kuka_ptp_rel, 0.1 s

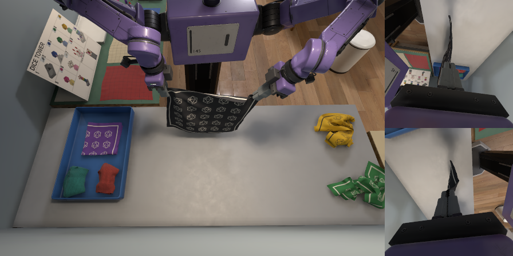R joints 170 48 38 121 -11 -96 -7, 375 -193 1177, 2 11 -99, -99 13 0, 6. L joints 149 50 51 112 124 83 103, 417 121 1176, -6 -47 -88, 99 -13 0, 2. Torso joints 775. Base. Camera 786 -124 1757, -42 2 -91, 8 100 -1

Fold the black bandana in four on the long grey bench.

R: PTP_REL {A1 -0.01, A2 -0.11, A3 0.07, A4 0.00, A5 0.05, A6 0.04, A7 0.05}
R: GRIP(2.2)
L: PTP_REL {A1 0.08, A2 0.15, A3 -0.04, A4 0.13, A5 -0.04, A6 0.02, A7 0.00}
L: GRIP(0.0)
